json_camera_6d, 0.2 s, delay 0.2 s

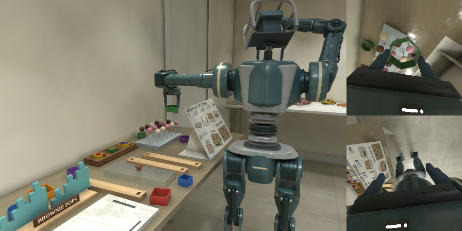R 535 -300 1455, 1 98 21, 93 7 -37, 110. L -7 -67 1764, 1 98 22, 97 4 -25, 76. Base. Camera 527, -2 -98 -21
{"right": {"position": [0.535, -0.300, 1.455], "rotation": [0.373, -0.203, 0.905, 0.928, 0.066, -0.368], "gripper": 0.110}, "left": {"position": [-0.007, -0.067, 1.764], "rotation": [0.254, -0.215, 0.943, 0.967, 0.042, -0.251], "gripper": 0.076}, "base": [0.000, 0.000, 0.000]}

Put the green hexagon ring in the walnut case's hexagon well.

{"right": {"position": [0.535, -0.300, 1.455], "rotation": [0.373, -0.204, 0.905, 0.928, 0.066, -0.368], "gripper": 0.110}, "left": {"position": [-0.084, -0.051, 1.701], "rotation": [0.443, -0.198, 0.874, 0.896, 0.081, -0.436], "gripper": 0.072}, "base": [0.000, 0.000, 0.000]}
